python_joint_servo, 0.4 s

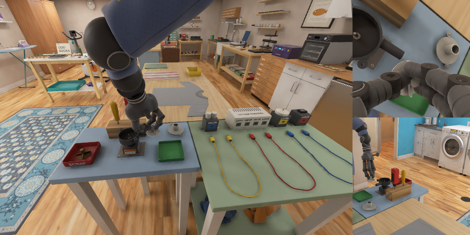R joints 141 6 -114 125 -64 13 -99, 610 76 152, 41 -10 -91, 48 -82 31, 0, tips 0 -12 175, 15 -2 173, -15 14 178. Torso joints 526. Base. Camera 144 -6 501, 83 -4 -56, -5 -100 0
arm.servo_j([2.462, 0.100, -1.984, 2.176, -1.111, 0.223, -1.726])
arm.gripper.move(0.000)
arm.move_thumb(0.000, -0.012, 0.175)
arm.move_index(0.015, -0.002, 0.173)
arm.move_middle(-0.015, 0.014, 0.178)
torso.move(0.526)
base.move(0.000, 0.000, 0.000)

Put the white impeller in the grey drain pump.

arm.servo_j([2.472, 0.109, -1.945, 2.131, -1.030, 0.205, -2.018])
arm.move_thumb(0.000, 0.014, 0.161)
arm.move_index(0.015, -0.013, 0.166)
arm.move_middle(-0.015, -0.016, 0.163)
